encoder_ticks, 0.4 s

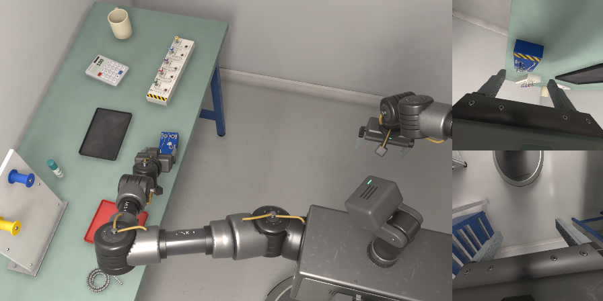R joints 153 -3 -120 108 -34 49 -150, 387 14 288, 0 0 -100, 0 100 0, 110. L joints 67 119 -96 115 -11 -4 92, 339 686 83, 75 13 -64, -17 98 0, 86. Torso joints 686. Camera -329 208 1489, 45 16 -88, 25 -97 -5
3785,2010,678,3278,1656,2607,337,110,2810,3405,950,3355,1920,2000,3099,86,686

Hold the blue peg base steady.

3785,2010,678,3278,1656,2607,337,110,2821,3360,884,3334,1974,1973,3082,73,686
